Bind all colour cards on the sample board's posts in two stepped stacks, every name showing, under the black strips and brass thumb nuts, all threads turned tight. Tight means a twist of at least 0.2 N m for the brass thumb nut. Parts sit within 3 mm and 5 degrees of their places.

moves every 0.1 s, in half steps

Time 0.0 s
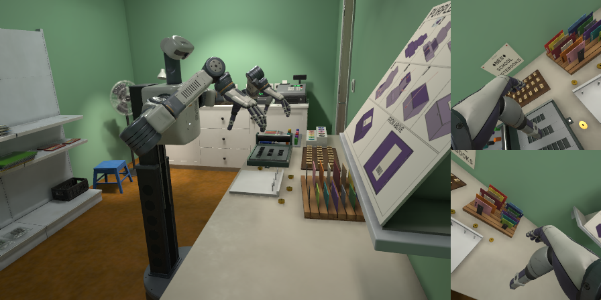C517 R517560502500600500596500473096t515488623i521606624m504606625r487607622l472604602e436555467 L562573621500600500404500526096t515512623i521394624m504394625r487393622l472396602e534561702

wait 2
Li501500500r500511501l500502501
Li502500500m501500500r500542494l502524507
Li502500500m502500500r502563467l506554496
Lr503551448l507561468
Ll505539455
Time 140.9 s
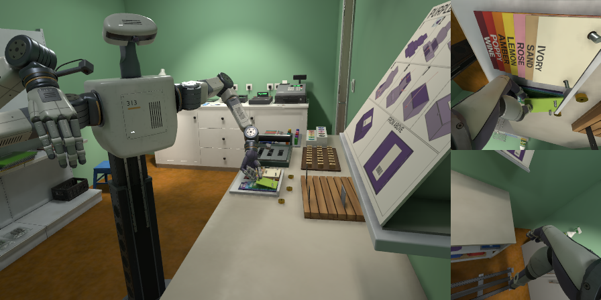C517 R420545397500600500564500423096t515488623i521606624m504606625r487607622l472604602e334542413 L533628550528528408547413488000t516461624i518448626m506455563r490457556l478458551e495535638

L499494502t500504500i500497500
L497494501t500505500i499493500m500500501r500500501l500500501
L496494502t500506500i499492499m500501505r500500503l501502503
L491494504t499503501i498494500m500500506r500501503l501503504
L483496508i498498500m500500506r500502506l500501504
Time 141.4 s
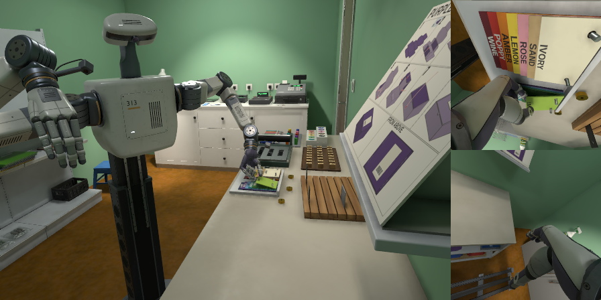C517 R419545397500600500564500423096t515488623i521606624m504606625r487607622l472604602e334542413 L532627551528528408547413488005t516467624i517439625m506456567r490458559l479460554e494533638

L479496510m500500502r500501504l500501503
L477494514m500500502r500500504
L478490517m500500502r500500502l500500502
L479482518r500500502l501500502
L490466515501502498500m500500502r500500502
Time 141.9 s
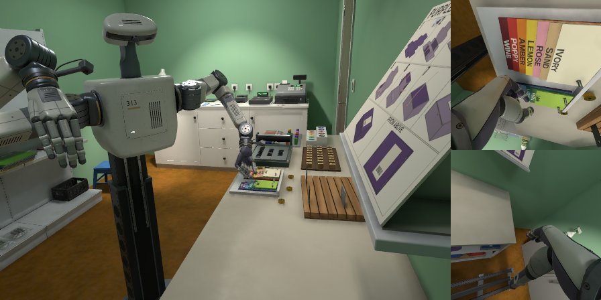C517 R419545397500600500564500423096t515488623i521606624m504606625r487607622l472604602e334542413 L526624554528528408547413488005t515467625i516439625m506456572r490459564l478461558e487531641

L504450509502504494500m500500502l501500502
L531434492506516480500r500501501e489468498
L558428476513530465500m500500502r500501501l500500501e514468493
L576438463516538456500
L582456457517540451500
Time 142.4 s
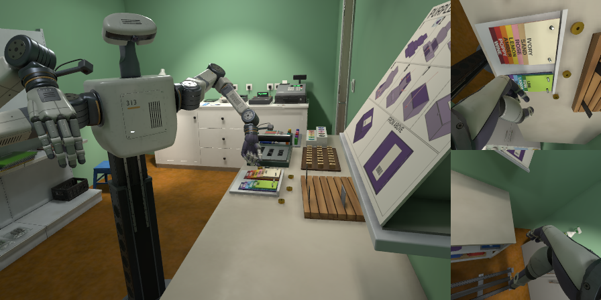C517 R419545397500600500564500423096t515488623i521606624m504606625r487607622l472604602e334542413 L535609552518531407524407474005t515467625i516439625m507456574r490460566l479461560e487523639

L585470452516542449500
L582480453518542450500
L582490453517542451500e569520470
L582498453518542450500e564530470
Re498496499 L582504453516540449500e565526466
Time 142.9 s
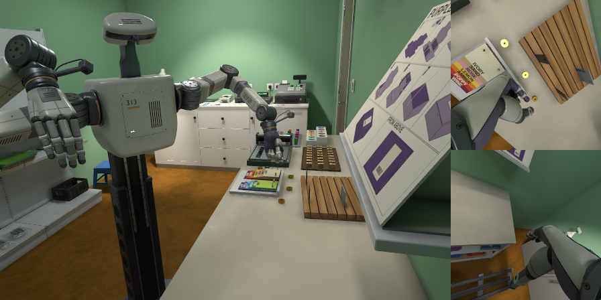C517 R419545397500600500564500423096t515488623i521606624m504606625r487607622l472604602e334542413 L556605540498542409470413460005t515467625i516439625m507456575r490460566l479461560e505525632

L581508455518540450500e561526463
L582506453518542450500
L580506454518542450500
L578508452518542450500
L580508454518540450500
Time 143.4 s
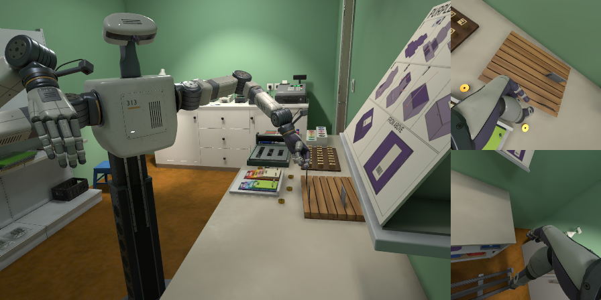C517 R419545397500600500564500423096t515488623i521606624m504606625r487607622l472604602e333541414 L576607528488559421423444469005t515467625i516439625m507456575r490460566l479461560e520532622

L580508454518540450500
L581506452518542450500
L578508452518542450500
L577512454518540450500
L572526451517538451500
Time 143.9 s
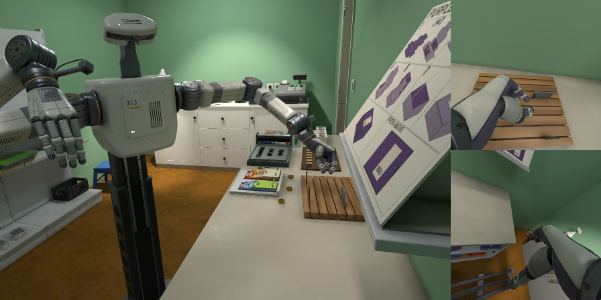C517 R419545397500600500564500423096t515488623i521606624m504606625r487607622l472604602e333541414 L597610517491576436401486497005t515467625i516439625m507456575r490460566l479461560e531540610

L562542452514534459500
L538550463509522475500
L517548477503508488500
L503530492
hold
